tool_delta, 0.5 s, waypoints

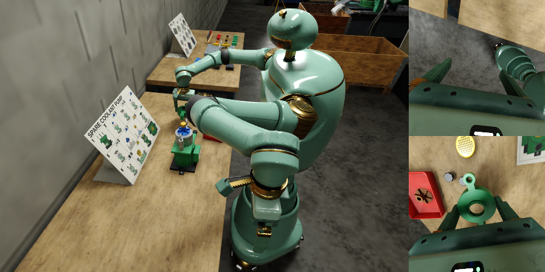R -99 737 1146, 0 100 0, -99 0 15, 78. L 126 493 308, 0 100 0, 10 0 99, 110. Base. Camera 853, 1 63 78, 100 -2 0

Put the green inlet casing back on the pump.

R626473354500500500490 L500500500 B500500500
